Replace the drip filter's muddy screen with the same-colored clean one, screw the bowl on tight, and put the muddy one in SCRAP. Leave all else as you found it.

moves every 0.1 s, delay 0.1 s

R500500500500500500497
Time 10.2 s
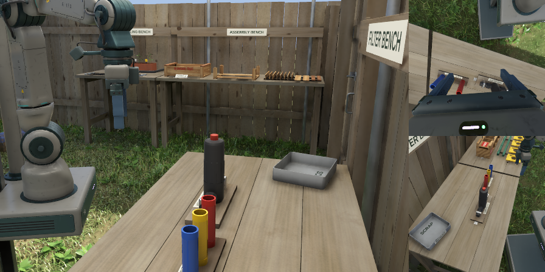C516 R454549461500600500485500599110e382484511

R506501504500512500500
R516503509500530500497
R524505514500542500500
R527506516500547500497
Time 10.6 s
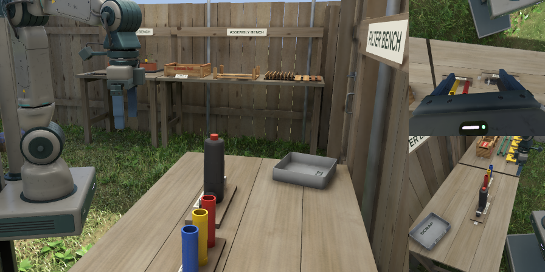C516 R458550463500600500513500599104e385484512

R526505516500550500500
R527505515500550500497
R527505515500550500500
R527506516500550500497
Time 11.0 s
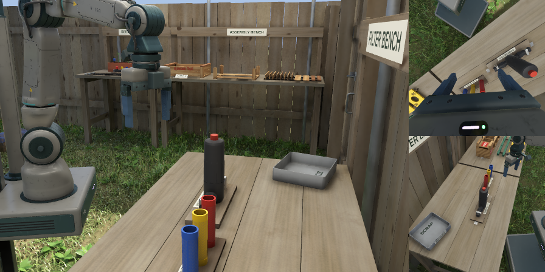C516 R470552470499600500576501565098e394484515

R527505516500550499500
R526505516500550499497
R526505515500550500500
R526506516501550500497e527507515
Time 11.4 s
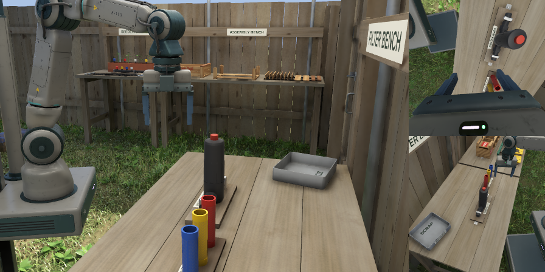C516 R481554477500600500600500497092e403486518

R527506516501550500500
R527505516500550500497
R526506515500550500500
R526506515500550500496
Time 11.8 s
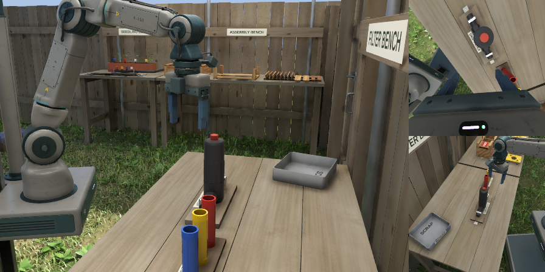C516 R492556484500600500572500430086e415489525

R527506515500550500500
R527506515500550500500
R525505515500548500500
R523505513500544501500
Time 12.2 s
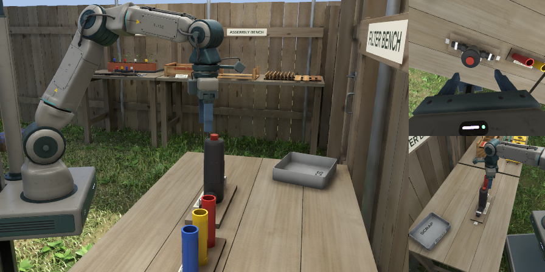C516 R504559490500600500506500400082e427495533

R516504509500531501500
R508502504500514500497
R500499501500503499497
hold
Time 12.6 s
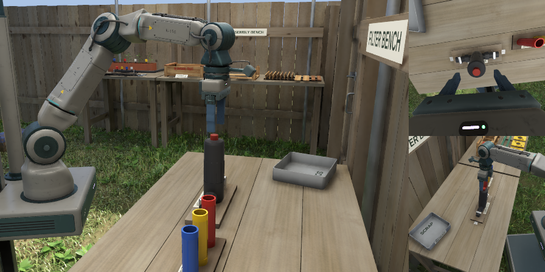C516 R509560494500600500470500405079e434500537

hold
hold
R500515500
R499531501
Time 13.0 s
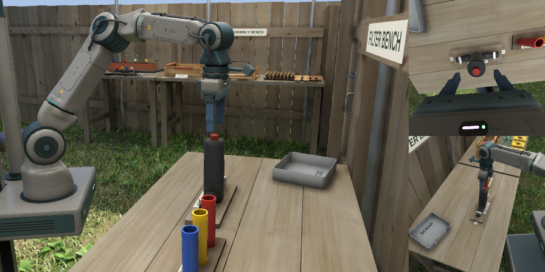C516 R509560494500600500470500404079e433500537

R499540502
R498541501
R498538501
R498531501e508508507
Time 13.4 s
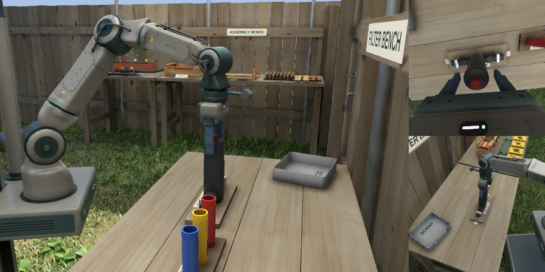C516 R509577494500600500471500404079e435502539

R499517501e505506505
hold
R500500500
hold
R500500500500500500460
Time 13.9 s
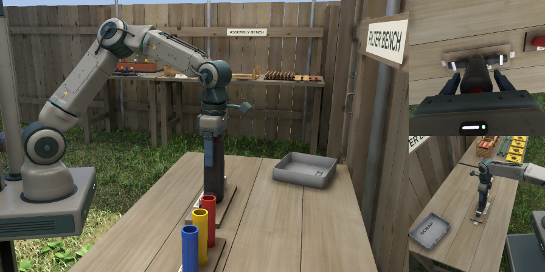C516 R508583494500600500471500404079e437504541

R500500500500500500460
R500500500500500500460
R500500499500500500490
R500499500500496500490
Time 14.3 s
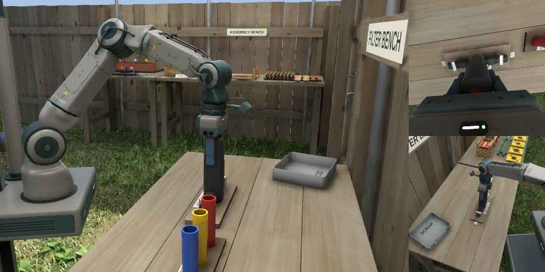C516 R508583495500600500471500404056e437504541

R500499500500477500490
R500499500501457500500
R500499500501446500500
R500498500501444499500
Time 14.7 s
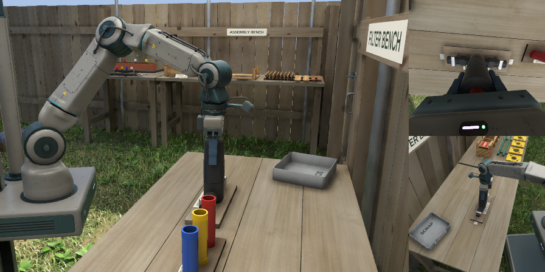C516 R508583495500600499501499400056e436503539

R500498501501444499500
R500498501501445499500
R500498501501445499500
R500498501502445499500
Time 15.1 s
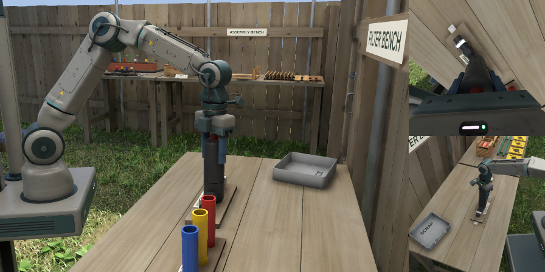C516 R508583494500600499574499433056e434499532

R500498501502445499500
R500498501502445499500
R499497501502445500500
R499497501501445500500
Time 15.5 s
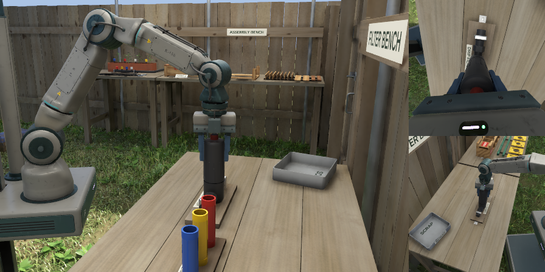C516 R509583494500600499600500508056e432497526

R499497501501445500500
R499497501502445500500
R499497501502445500500
R499497501502445500500
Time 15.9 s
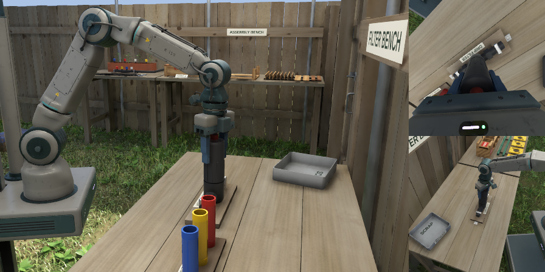C516 R509583494500600499563501578056e430496521

R499497501502445500500
R499497501502445500500
R498497501502445500500
R498497501502445500500
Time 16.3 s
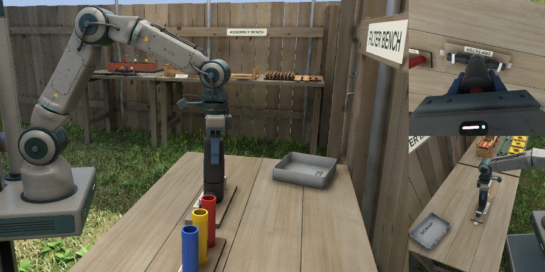C516 R509583494500600499487501599056e429496517

R498497501501445500500
R499496501501445500500
R499496501501446500500
R499496500501445500500
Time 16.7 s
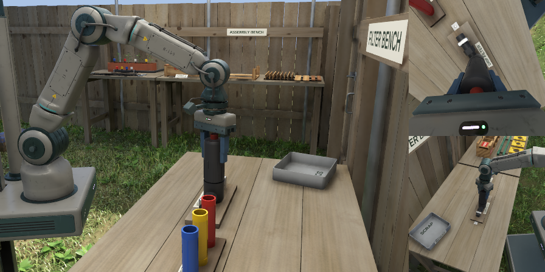C516 R509583495500600499419501558056e428495513

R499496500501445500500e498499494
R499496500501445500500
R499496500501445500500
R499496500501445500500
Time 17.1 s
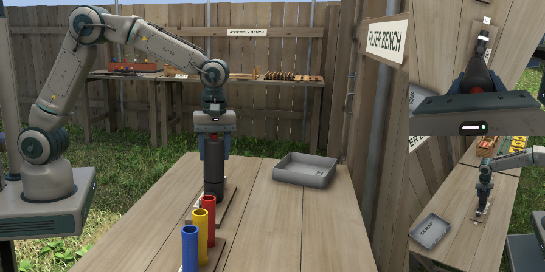C516 R509583495500600499402500482056e427495510

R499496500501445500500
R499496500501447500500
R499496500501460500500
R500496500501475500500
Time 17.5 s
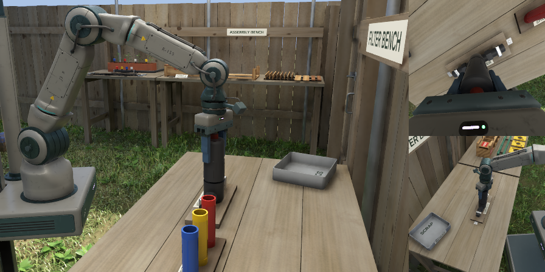C516 R509583494500600499445499417056e426495506

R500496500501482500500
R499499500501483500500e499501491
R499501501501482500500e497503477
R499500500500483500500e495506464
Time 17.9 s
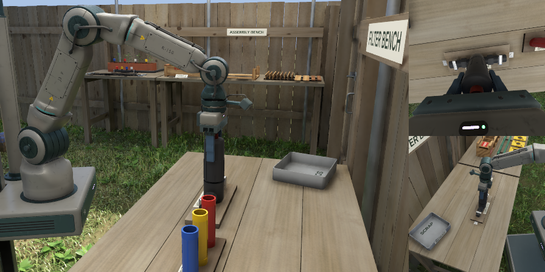C516 R509582495500600500475500403057e426495503

R499499500501488499490e496506469
R499499500501495499490
R499499500501499500490
hold
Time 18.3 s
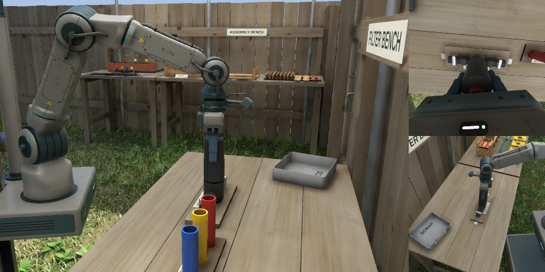C516 R509582495500600499492499400055e425497493

hold
hold
R499499500501501500515
hold
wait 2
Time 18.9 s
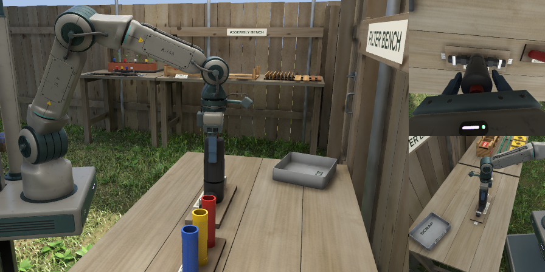C516 R508582494500600499492499400070e425497493

R501501501500506500500
R500501501500527500500
R500500500500546500500
R500500500500554501500
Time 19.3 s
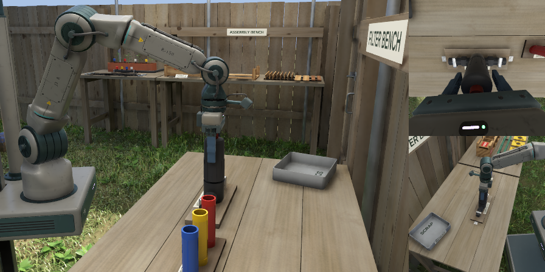C516 R509582495500600500475500403070e425497494

R500500500501555501500
R500500500500555501500
R500500500500555501500
R500500501500554501500
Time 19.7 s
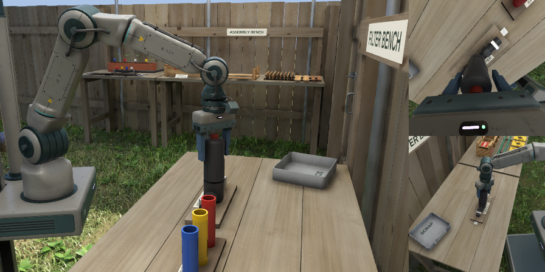C516 R508582494500600500413500451070e425496499

R500500500500554501500
R500500500500555501500
R500500500500555500500
R500500500499555501500
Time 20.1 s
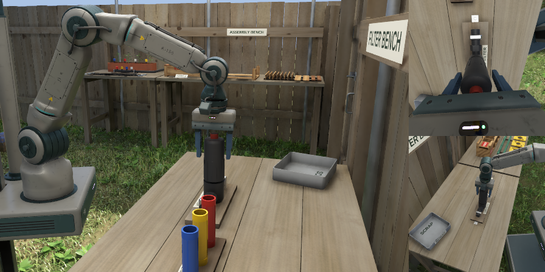C516 R508582495500600500404500529070e426495503

R500500500500555501500
R501500500500555501500
R500500500500555501500
R499500500500555501500
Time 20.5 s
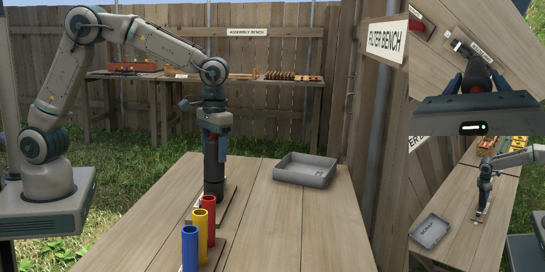C516 R509582494500600500455500589070e427495507

R500500500500555501500
R500500500500555501500
R500500500500555500500
R500500500500555500500
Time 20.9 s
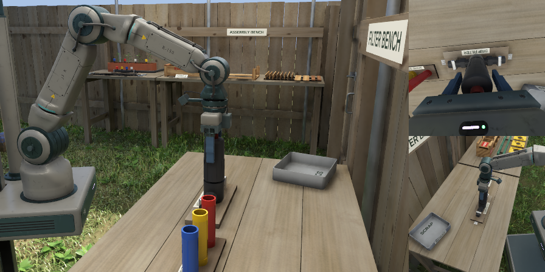C516 R509582495500600500534500594070e428495511

R500500500500555501500e501501505
R500501500500555501500
R500500500500555501500
R500500500500555501500
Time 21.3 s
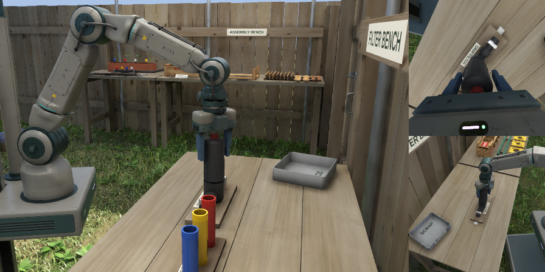C516 R509582494500600500592500540070e428495514

R500500500500555500500
R500500500500555500500
R500499500500555501500
R500500500500554501500
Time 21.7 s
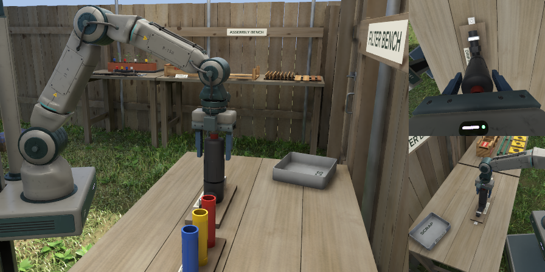C516 R508582495500600500592500461070e429495518

R500501500500554501500
R499501500500555501500
R500500500499555501500
R500500500499555501500
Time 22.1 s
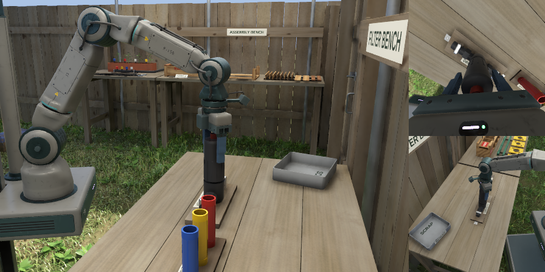C516 R508582494500600500535500406070e430496522

R500500500500548500500
R500500500500528500500
hold
R500500500500501500500
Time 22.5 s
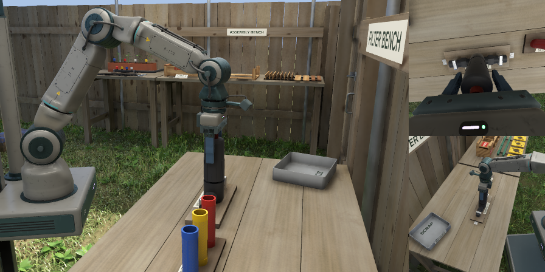C516 R508582495500600500472500404070e431497526

hold
R500500500500500500460
R500500500500500500460
R500500500500500500460
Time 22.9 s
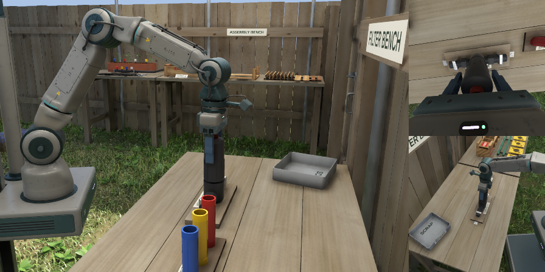C516 R508582495500600500471500404056e431497526

R500500500500500500490
R500500500500493500490
R500500500500473500490
R500499500500454499500
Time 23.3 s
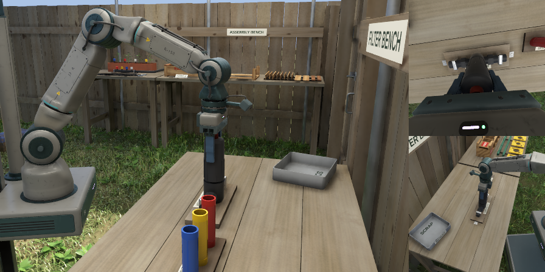C516 R508582495500600500474500403055e431497526

R500499500501446499500
R501499501501445499500
R501499501501445499500
R500499501501445499500
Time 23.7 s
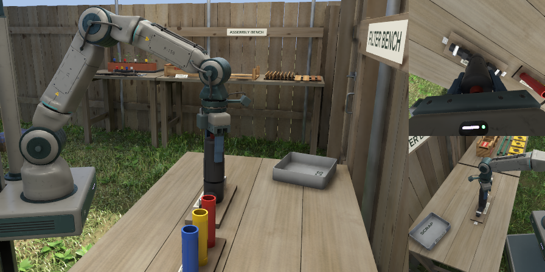C516 R508582494499600499545500411055e430496522

R500499501501445499500
R500499501501445499500
R500499501502445499500
R500499502502445499500
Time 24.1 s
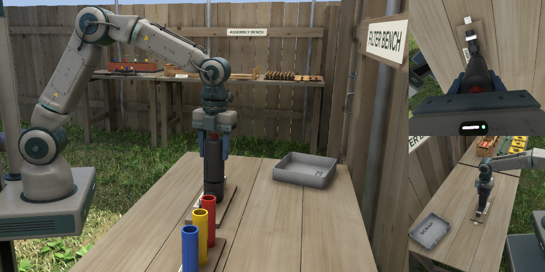C516 R509582494499600499596500471055e429495518

R500499502502445499500
R499499502501445499500
R499498502501445499500
R499498502502445499500
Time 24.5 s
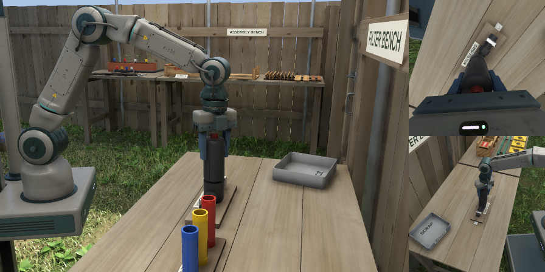C516 R509582494500600499587501550055e428495514

R499498501502445499500
R499498501502445499500
R499498501502445499500
R499498501502445499500
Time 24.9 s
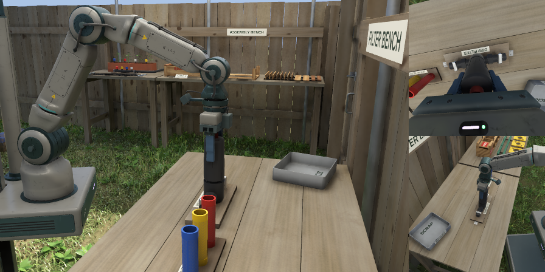C516 R509582494500600499523501597055e427495511

R499498501502445499500
R499498501502445499500
R499498501502445500500
R499498500502445500500
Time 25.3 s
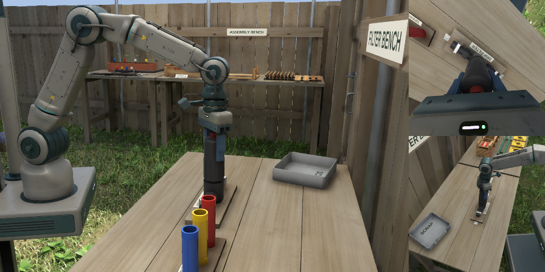C516 R509582495500600499445501584055e427495507

R499498500502445500500
R499498500502445500500
R499497500501445500500
R499497500501445500500
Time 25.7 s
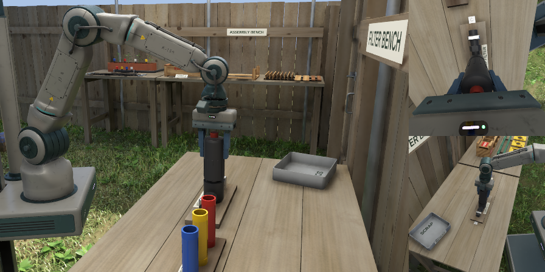C516 R509582495500600499402500518055e426495503

R500497500501445500500
R500497500501445499500
R500497500501445499500
R500497500501445499500
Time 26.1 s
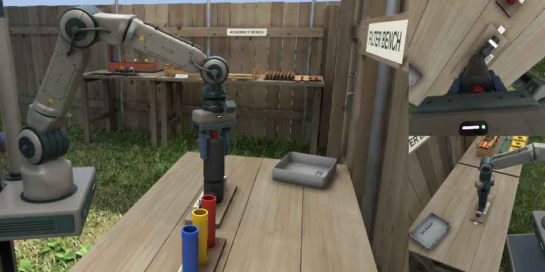C516 R509582495500600499419499441055e425496499

R500497500501445499500
R500496500501452499500e498503483
R501496500501472499500
hold
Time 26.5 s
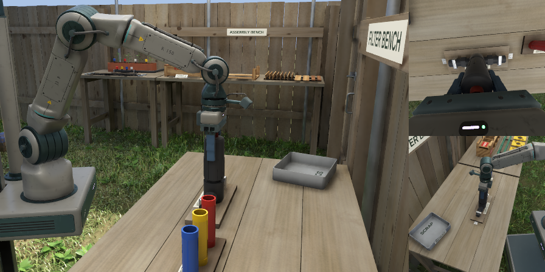C516 R509582495500600499484499401055e425497494

hold
R501496500501500499515
hold
hold
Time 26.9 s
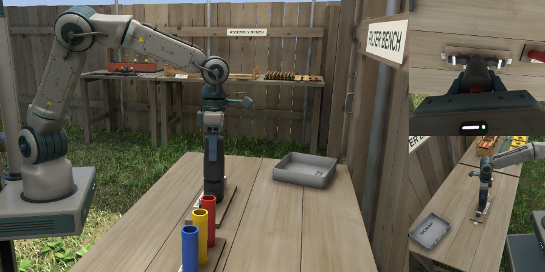C516 R509581494500600499492499400067e425497493

hold
R499502500501501501500
R499501500501516501500
R500501500500538501500
